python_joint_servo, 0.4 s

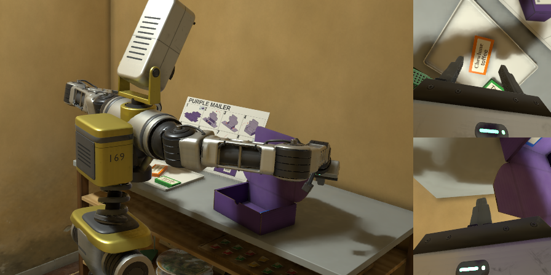R joints 99 65 -108 101 -87 32 -1, 558 -244 176, 60 44 -67, -59 81 0, 0. L joints 103 93 -113 114 -109 74 67, 367 467 97, 20 17 -97, 67 -75 1, 77. Torso joints 428. Base. Camera -667 -1367 768, 55 79 -28, 83 -56 5
right.servo_j([1.731, 1.134, -1.891, 1.770, -1.526, 0.554, -0.014])
right.gripper.move(0.000)
left.servo_j([1.794, 1.620, -1.973, 1.997, -1.895, 1.299, 1.167])
left.gripper.move(0.077)
torso.move(0.428)
base.move(0.000, 0.000, 0.000)

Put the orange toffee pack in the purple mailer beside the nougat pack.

left.servo_j([1.661, 1.546, -2.056, 1.904, -1.966, 1.092, 1.230])
left.gripper.move(0.074)
